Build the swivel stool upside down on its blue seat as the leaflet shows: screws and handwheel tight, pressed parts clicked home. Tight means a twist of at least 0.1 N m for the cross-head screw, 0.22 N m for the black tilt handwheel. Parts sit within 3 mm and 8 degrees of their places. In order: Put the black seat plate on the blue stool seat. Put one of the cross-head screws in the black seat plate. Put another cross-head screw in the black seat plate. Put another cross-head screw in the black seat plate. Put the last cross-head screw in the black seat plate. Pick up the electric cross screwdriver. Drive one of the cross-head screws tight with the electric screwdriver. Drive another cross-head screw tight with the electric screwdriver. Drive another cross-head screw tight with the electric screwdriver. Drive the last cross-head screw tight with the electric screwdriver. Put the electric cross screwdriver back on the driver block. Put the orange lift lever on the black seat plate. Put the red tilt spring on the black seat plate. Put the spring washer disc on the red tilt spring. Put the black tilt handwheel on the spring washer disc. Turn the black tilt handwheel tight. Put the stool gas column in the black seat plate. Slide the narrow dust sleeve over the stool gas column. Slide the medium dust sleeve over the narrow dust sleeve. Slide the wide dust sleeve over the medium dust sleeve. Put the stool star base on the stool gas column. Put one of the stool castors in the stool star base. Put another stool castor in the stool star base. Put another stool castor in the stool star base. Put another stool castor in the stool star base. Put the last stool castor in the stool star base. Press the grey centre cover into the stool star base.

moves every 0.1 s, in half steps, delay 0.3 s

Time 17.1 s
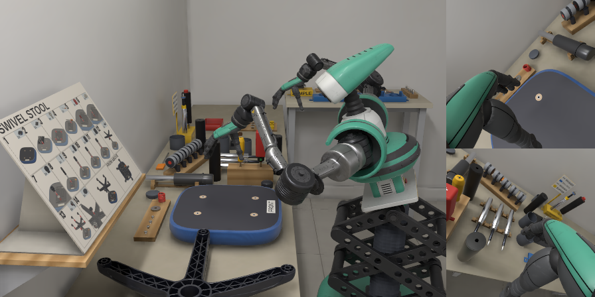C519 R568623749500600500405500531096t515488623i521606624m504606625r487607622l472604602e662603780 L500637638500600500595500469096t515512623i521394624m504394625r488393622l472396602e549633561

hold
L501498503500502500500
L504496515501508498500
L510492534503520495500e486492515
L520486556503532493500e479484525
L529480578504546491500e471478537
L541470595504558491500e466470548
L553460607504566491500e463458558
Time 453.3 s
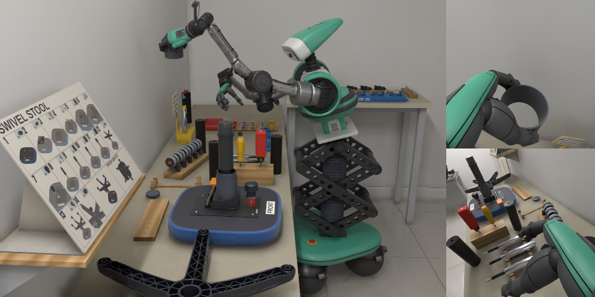C519 R510631800554565446429500429086t515496625i524597626m506597626r491540566l479539559e553649890 L447556761479563575596499528074t516497625i523408626m506409625r490457556l478458551e534592737

hold
B500501500
Lt499490500i500505501m500506500 B498505500
B496513500
R502498496 B493522500
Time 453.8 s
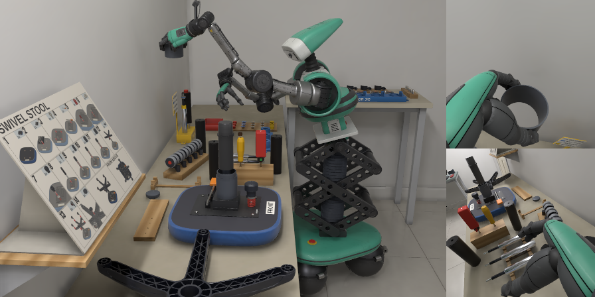C519 R510631800554564446429500429086t515496625i524597626m506597626r491540566l479539559e553649890 L447555760479563575596499528074t516497625i523408626m506409625r490457556l478458551e535592736

B491531500
B488538500
B486543499
B485547499
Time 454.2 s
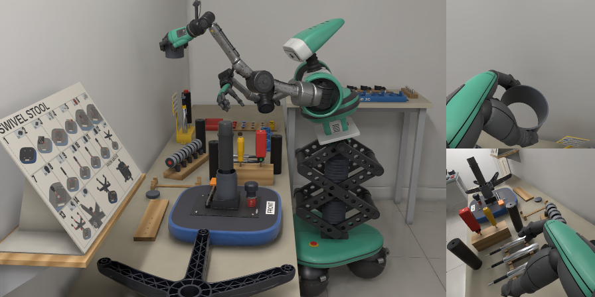C519 R511631794554564446429500429086t515496625i524597626m506597626r491540566l479539559e554649885 L449555754479563574596499528074t515498625i523409626m506409626r490457556l478458551e536592731

B484550499
B484553500
B483554500
B484553500
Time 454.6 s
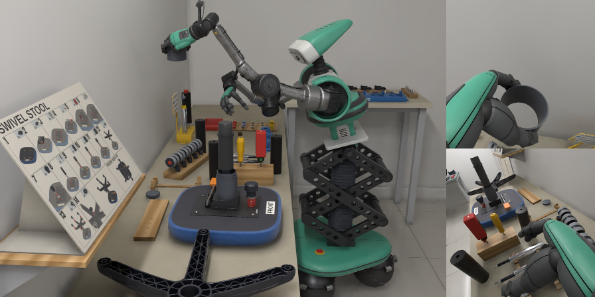C519 R516631774554564446429500429086t515496625i524597626m506597626r491540566l479539559e558649866 L453555734479563575596499528074t515498625i523409626m506409626r490457556l478458551e540592713

Lt501489500 B484550499
B485547499
B486542500
B489536500
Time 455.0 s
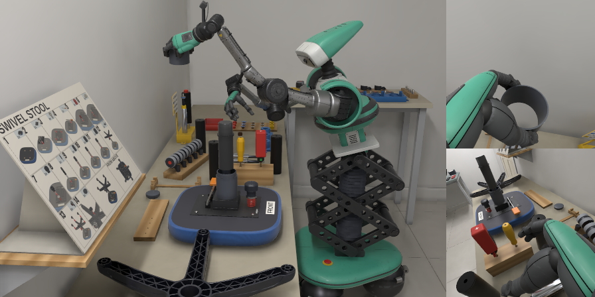C519 R521631750554565446429500429086t515496625i524597626m506597626r491540566l479539559e563649843 L458555710479563575596499528074t515498625i523409626m506409626r490457556l478458551e545592690

B491529500
B493522500
B496513500
B499505500
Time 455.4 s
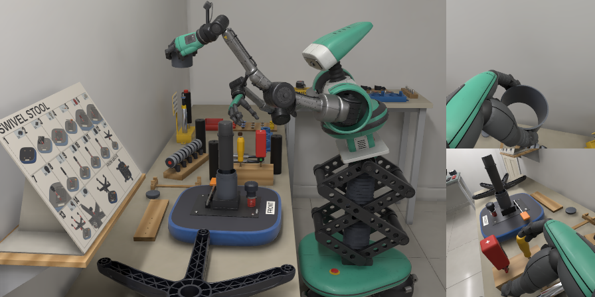C519 R525631733554565446429500430086t515496625i524597626m506597626r491540566l479539559e567649824 L462555692479563575596499528074t515498624i523409626m506409626r490457556l478458551e549592671

hold
hold
hold
hold
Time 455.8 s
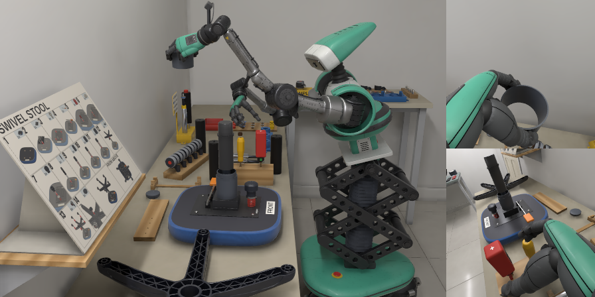C519 R525631728554565446429500430086t515496625i524597626m506598626r491540566l479539559e569649818 L463555688479563575596499528074t515498624i523409626m506409626r490457556l478458551e550592664

hold
hold
hold
L511504485500496500500
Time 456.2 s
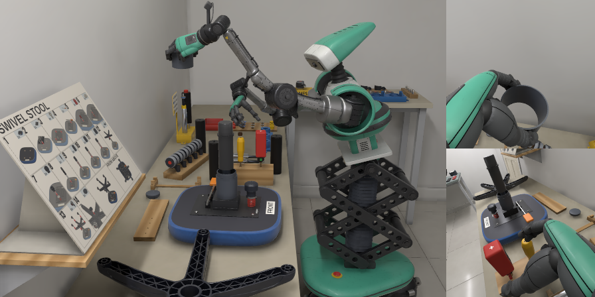C519 R525631728554565446429500430086t515496625i524597626m506597626r491540566l479539559e569649818 L463555688479563575596499528074t515498624i523409626m506409626r490457556l478458551e550592664

L523512467500492500500
L534522443498488499500
L544530426498486499500
L551534416498484499500
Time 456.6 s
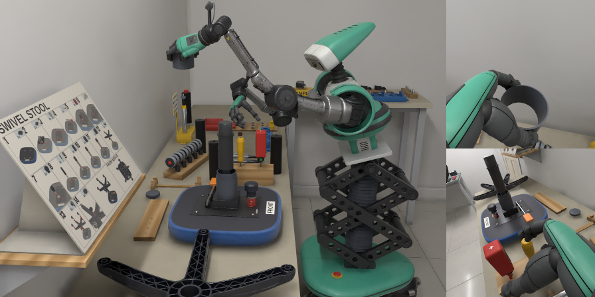C519 R525631728554564446429500430086t515496625i524597626m506597626r491540566l479539559e569649818 L464556686477563574595499530074t515498624i523409626m506409626r490457556l478458551e550593663

L555534413498482499500
L556534411496482498500
L556536411496482498500
L556536411498482499500t502489501
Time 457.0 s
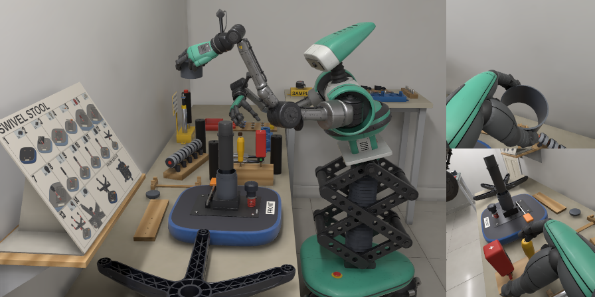C519 R525631728554564446429500430086t515496625i524597626m506597626r491540566l479539559e569649818 L473563670469564570591500541074t515498624i523409626m506409626r490457556l478458551e552606653

L555536413498480499500
L555536413497480496500
L555534413497482496500
L555534413498482499500e561532447
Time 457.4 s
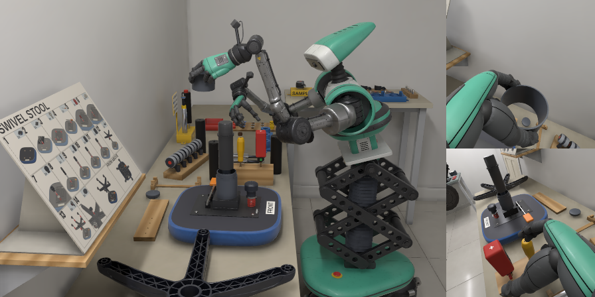C519 R525631728554564446429500430086t515496625i524597626m506597626r491540566l479539559e569649818 L484571651459565564584500554074t516498625i523409626m506409626r490457556l478458551e559617641

L553536417498482499500e570530447
L544536432496486498500e558528463
L532536451498490499500
L517538475498494499500t499489500
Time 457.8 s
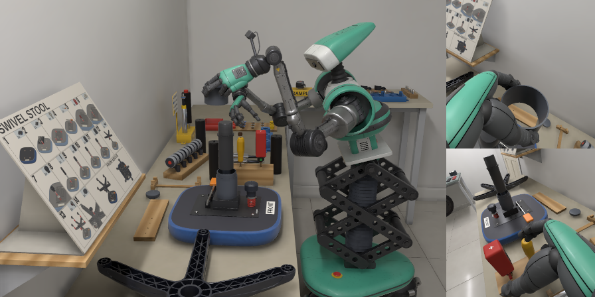C519 R525631728554564446429500430086t515496625i524597626m506597626r491540566l479539559e569649818 L496579632451566557576500565074t516498625i523409626m506409626r490457556l478458551e570625631

L504534491
L500520500
hold
hold
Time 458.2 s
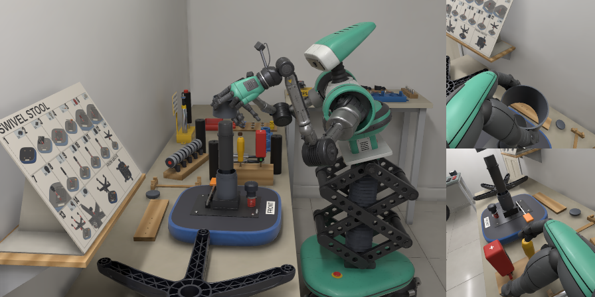C519 R525631728554564446429500430086t515496625i524597626m506597626r491540566l479539559e569649818 L501587623447567553571501570074t516498625i523409626m506409626r490457556l478458551e579632626

hold
L501506503497500496500
L500514504494500495500
L501522503491500496500
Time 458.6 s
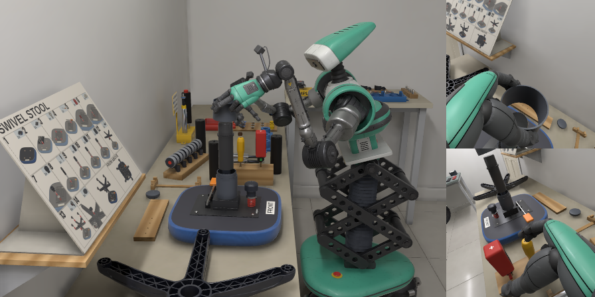C519 R525631728554565446429500430086t515496625i524597626m506597626r491540566l479539559e569649818 L501589623448567553571500570074t515498624i523409626m506409626r490457556l478458551e579634627

L503530504493500497500
L501542503
L500550500
L500554500
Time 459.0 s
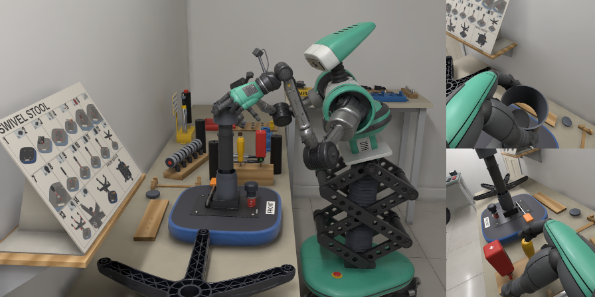C519 R525631728554565446429500430086t515496625i524597626m506597626r491540566l479539559e569649818 L501593624449571549571502570074t515498624i523409626m506409626r490457556l478458551e580635627

L503556499
L503564499
L502576501
L502584501
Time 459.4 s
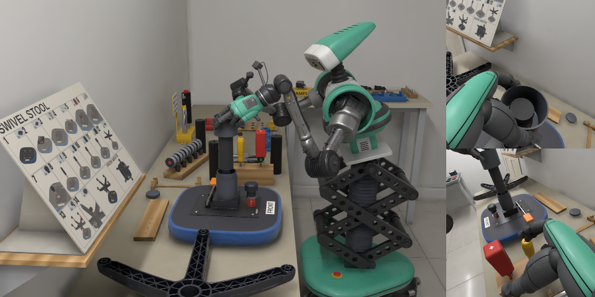C519 R525631728554565446429500430086t515496625i524597626m506597626r491540566l479539559e569649818 L501604624450571549571502570074t515498624i523409626m506409626r490457556l478458551e583644629

L502588501
L502584501
L502578501
L501558498498500499500
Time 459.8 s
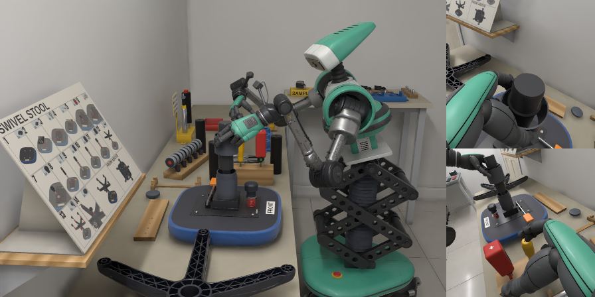C519 R525631728554565446429500430086t515496625i524597626m506597626r491540566l479539559e569649818 L501621624450571549571502570074t515498624i523409626m506409626r490457556l478458551e588656635

L501540498
L500518500
L502506501
hold
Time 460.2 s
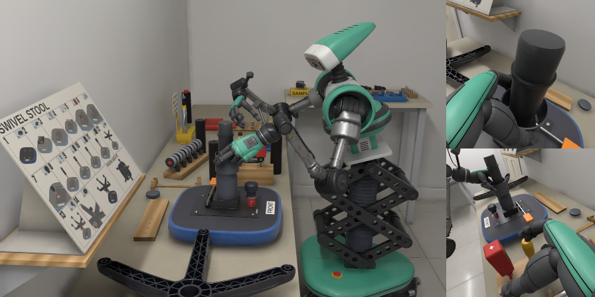C519 R525631728554565446429500430086t515496625i524597626m506597626r491540566l479539559e569649818 L501635624450571549571502570074t515498624i523409626m506409626r490457556l478458551e594666641

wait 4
L500496500
hold
hold
hold
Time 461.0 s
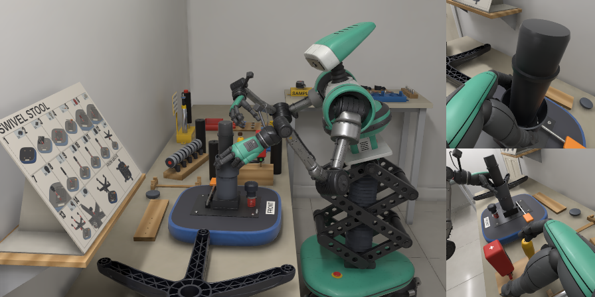C519 R525631728554565446429500430086t515496625i524597626m506597626r491540566l479539559e569649818 L501637624450572549571502570074t515498624i523409626m506409626r490457556l478458551e595667642

L497502501501500498500
L493504501502500496500
L491504500503500495500
L491504500501500494500
L493506501500500496500
